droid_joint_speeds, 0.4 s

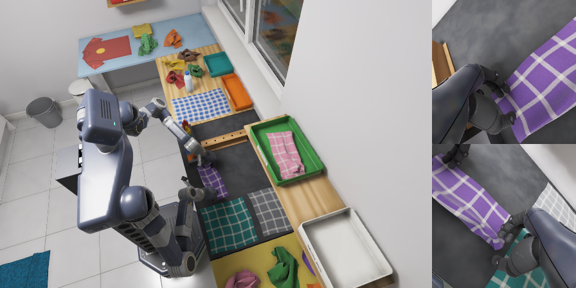R joints 63 35 -130 110 -5 -69 65, 341 -52 49, -4 0 -100, 97 23 -4, 31, tips 15 24 124, 24 70 126, 7 70 125, -10 40 66, -21 39 60. L joints 58 55 -121 101 25 -61 67, 391 152 29, -24 0 -97, -97 5 24, 33, tips 15 -24 124, 24 -72 126, 6 -71 126, -10 -41 65, -21 -39 59. Torso joints 660. Base. Camera 294 -591 1338, 12 55 -82, 95 -30 -6

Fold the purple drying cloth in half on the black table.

[-0.03, -0.03, 0.03, -0.03, -0.03, 0.02, 0.00, 0.70, 0.000, 0.003, 0.000, 0.000, -0.003, 0.000, -0.002, 0.000, 0.000, 0.000, 0.000, 0.000, 0.000, 0.000, 0.000, 0.23, -0.03, -0.20, 0.29, -0.38, -0.07, 0.19, 0.73, 0.002, -0.004, 0.001, -0.001, 0.009, 0.001, 0.000, 0.010, -0.002, 0.000, 0.000, 0.000, 0.000, 0.000, 0.000, 0.000, 0.000, 0.000, 0.000]
